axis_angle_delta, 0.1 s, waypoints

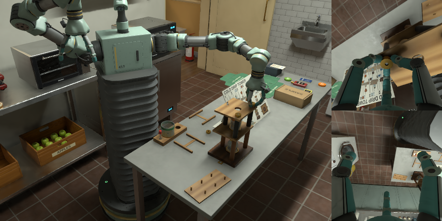R 363 -267 607, 0 0 -100, 0 100 0, 142, tips 0 -82 147, 71 41 147, -71 41 147. L 552 512 302, 0 -1 -100, 45 -89 1, 23, tips 0 19 145, 16 -11 146, -17 -10 146. Base. Camera 1543 -372 1001, -80 33 -51, 38 92 -1

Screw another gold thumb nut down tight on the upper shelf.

right position: 0.0 0.0 0.0; rotation: 0.58 -0.81 0.10 0.1
left rotation: 0.00 0.00 -1.00 55.8; gripper: 0.9; thumb: 0.0 -2.0 -1.1; index: -2.7 1.8 -2.0; middle: 2.8 1.5 -1.8
base: 0.0 0.0 0.0
